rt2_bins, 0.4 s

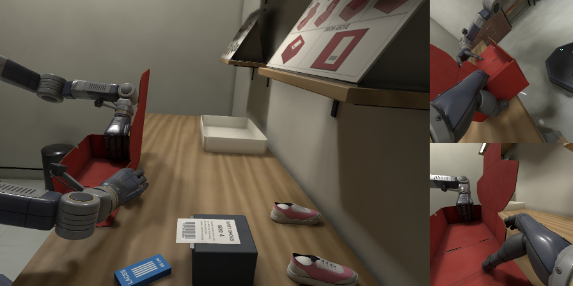R 581 -202 835, -8 79 -61, 76 45 48, 96, tips 26 -10 124, 21 106 124, 4 106 125, -13 107 122, -28 105 102. L 557 76 824, -3 -8 -100, 31 95 -8, 3, tips 16 -32 124, 19 -52 124, 3 -49 126, -12 -50 120, -27 -49 109. Base. Camera 605 -909 1193, 30 91 -30, 95 -29 9

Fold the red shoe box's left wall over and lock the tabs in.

0 128 126 130 128 128 128 0 132 125 127 128 128 128 128 128 128 128 128 128 128 128 128 127 130 120 126 129 129 254 127 136 132 128 125 129 128 126 129 128 127 129 128 128 128 128 128 128
